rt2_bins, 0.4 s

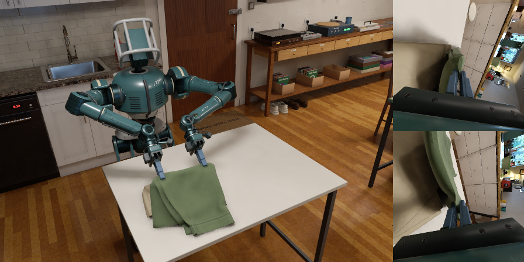R 609 -104 960, 82 -1 -57, 57 0 82, 8. L 610 85 962, 82 -1 -57, 57 -2 82, 7. Base. Camera 1616 -401 1722, -80 36 -47, 43 90 -3

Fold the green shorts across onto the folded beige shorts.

0 108 129 112 128 128 128 241 108 129 112 128 128 128 243 128 128 128
